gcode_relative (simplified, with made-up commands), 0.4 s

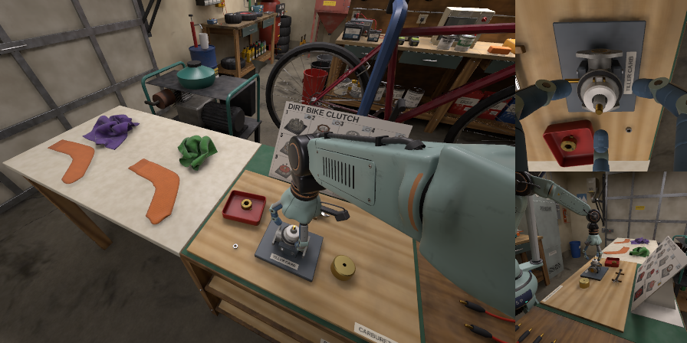R 333 368 129, 0 1 -100, -95 30 0, 71, tips 0 -43 144, 38 22 145, -38 22 145. Base. Camera 41 261 615, 57 45 -69, 62 -78 0

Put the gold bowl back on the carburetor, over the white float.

G91 G1 X17.9 Y-70.0 Z12.1 A0.0 B0.0 C0.0 S75.6
M100 (thumb) 0.0 -0.8 1.1
